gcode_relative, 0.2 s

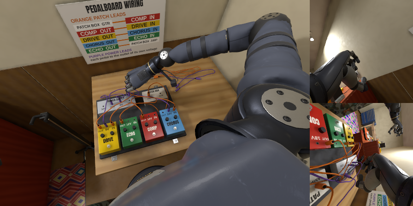R 501 -194 158, 54 21 -81, -20 97 12, 8, tips 17 30 105, 18 61 106, 6 43 73, -10 40 65, -21 39 59. L 520 285 368, 86 0 -50, -50 0 -86, 33, tips 15 -13 110, 15 -80 110, 7 -43 74, -10 -40 66, -21 -39 60. Base. Head -36 58. Camera 106 -41 672, 43 -31 -85, -59 -81 0

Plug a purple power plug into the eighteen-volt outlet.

T1 G91 G1 X4.0 Y4.0 Z-17.4 A2.1 B-0.6 C-6.6 S9.6
T1 M100 (thumb) -0.8 -7.5 3.0
T1 M100 (index) -2.0 9.6 4.2
T1 M100 (middle) 0.0 0.0 2.8
T1 M100 (ring) 0.4 0.0 3.3
T1 M100 (little) 0.0 -1.0 2.0
T2 G91 G1 X0.0 Y0.0 Z0.0 A0.0 B0.0 C0.0 S34.0
